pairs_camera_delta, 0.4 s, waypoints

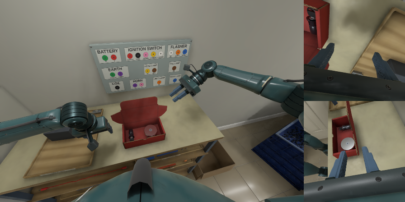R 113 -21 544, -74 60 29, -24 -64 73, 34. L -239 152 483, -6 54 84, -95 22 -21, 86. Base. Camera 553, 0 -75 -66

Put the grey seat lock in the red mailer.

R: position x=+0 y=+0 z=+1 | L: position x=-40 y=-20 z=+22 rotation rx=+0.6 ry=-13.0 rz=-12.4 | base forward=+0 left=+0 turn_left=+0.0
